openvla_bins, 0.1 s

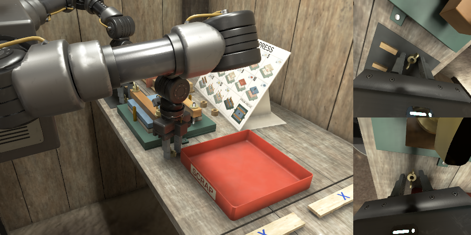R -13 103 876, 0 88 47, 68 -35 65, 35. L -206 -77 1197, 0 88 48, -68 35 -64, 35. Base. Camera 488, 0 -88 -47

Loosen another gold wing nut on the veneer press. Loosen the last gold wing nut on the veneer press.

128 124 126 128 128 128 82 128 123 126 128 128 128 82 128 128 128
